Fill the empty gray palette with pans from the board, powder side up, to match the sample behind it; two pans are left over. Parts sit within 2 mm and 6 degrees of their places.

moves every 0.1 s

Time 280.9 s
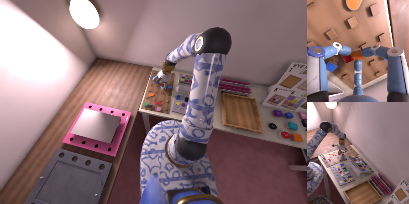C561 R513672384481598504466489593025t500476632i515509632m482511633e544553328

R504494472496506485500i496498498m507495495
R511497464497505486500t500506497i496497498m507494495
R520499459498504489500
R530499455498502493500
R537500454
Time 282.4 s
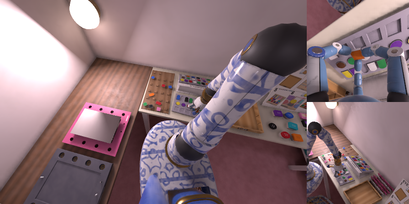C561 R573672329500600501471499596025t500476633i515509632m482510633e557535297

R520507484
R513505489
R506502495
R502500499
hold
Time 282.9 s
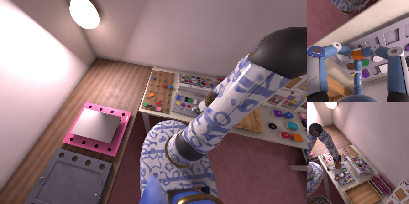C561 R578674325501600501471499596025t500476633i515509632m482510633e561537296

R500500500
hold
R501503500500498500500
R501507500500495500500
R501508500
R500507500
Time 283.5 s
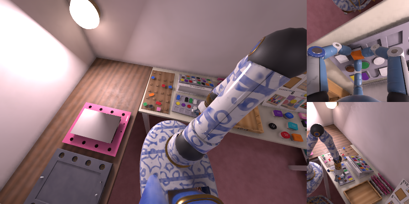C561 R578677325500600501467500594025t500476633i515509632m482510633e563538298

R500504500
hold
hold
hold
Rt500503498i499498499m504496497
Rt500499500i499500500m501500500
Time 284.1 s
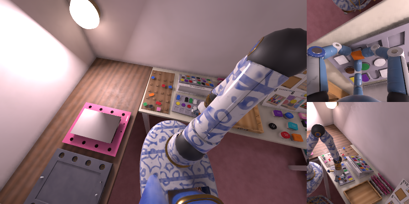C561 R579678325501600501467499594025t500476632i515509632m482511633e563539299

R500499499i501500500m499500500
Rt500498500i502501500m498501500
R500500500t500497500m498501500
Rt500499500i502501500m498501500
Rt500501500i504502500m498501500
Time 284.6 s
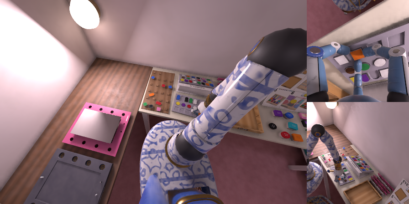C561 R578677325501600501467500594030t500474632i517510632m480512633e563538299

hold
R500499500t500497500i506504500m496502499
R500497500t500494501i507504501m494503500
R500494500
R500492500t500497500i504502500
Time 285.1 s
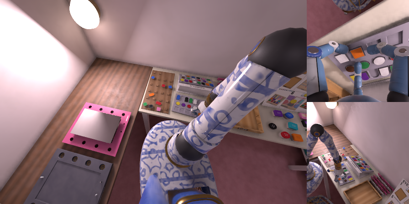C561 R579676325501600501467499594044t500469633i525515633m474515633e563538298

R497491503500499501500
R491491507500498501500
R484493512500497500500
R475496516500495500500
R466499519500494500500
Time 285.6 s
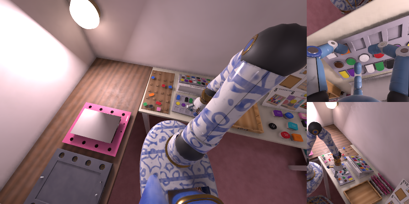C561 R570672331500600501461499592046t500469632i527516632m474515633e557536297

R457500518500495500500
R452500515500495500500
R449499514500495501500
R449500514500494501500
R451500516500494501500
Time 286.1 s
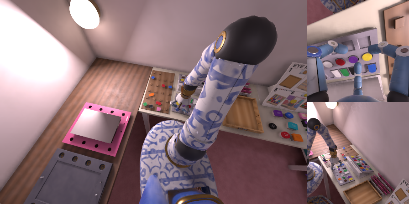C561 R543672339501600500452500588046t500469632i527516632m473515633e545536304

R453500521501495501500
R457500528501495501500
R468500537500494501500
R482500545500494501500
R495500549500495501500
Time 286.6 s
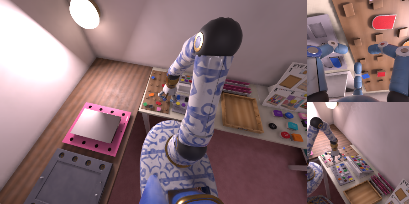C561 R526672358500600500443500582046t500469632i527516632m473515633e537540313

R505500551501495500500
R511499547501495500500
R514499538501495500500
R513499529501495500500
R509499519501496500500
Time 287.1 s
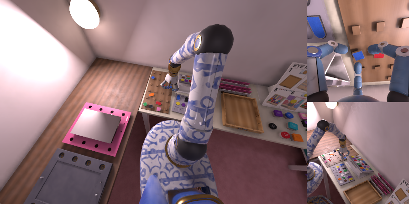C561 R531672379500600500436500577046t500469632i527516632m473515633e541549324

R506499511501497500500
R503500504
R501500501
hold
hold
R499506500500504500500
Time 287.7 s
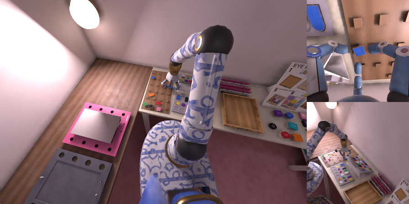C561 R533672381500600501435499576046t500469632i527516632m473515633e542550325

R499511501500508500500
R500511501500506500500
R500509500
R500505500
hold
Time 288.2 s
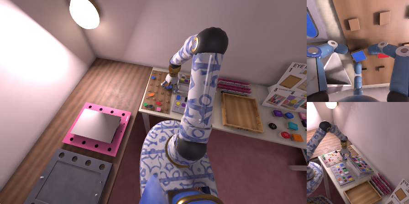C561 R532677381500600500441500580046t500469632i527516632m473515633e541553328

hold
Rt500502500i498498500m503498500
Rt500504500i496497500m505497500
hold
Rt500505500i496498500m505497500
Rt500505500i496498500m505497500
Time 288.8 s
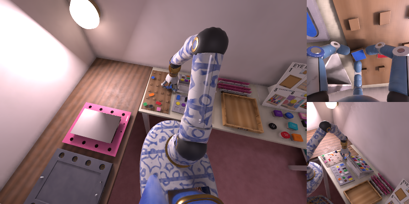C561 R532677381500600500440500580034t500474632i522513632m479512633e542553328

Ri496498500m505497500
Rt500503500i496498500m505497499
Rt500503500i496498500m505497500
Rt500501500i499500500m501500500
Rt500500499i498498498m502499498
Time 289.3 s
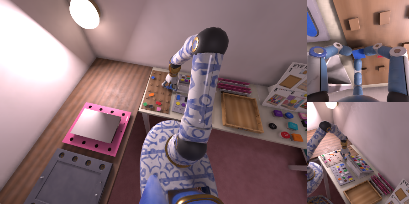C561 R532677382500600501440499580026t500477633i519511633m484510633e541553328

Rt500502498i495497497m505497496
Ri496497497
Rt500504498i494496497
Rt500505498m506497497
Ri493495497m506496497
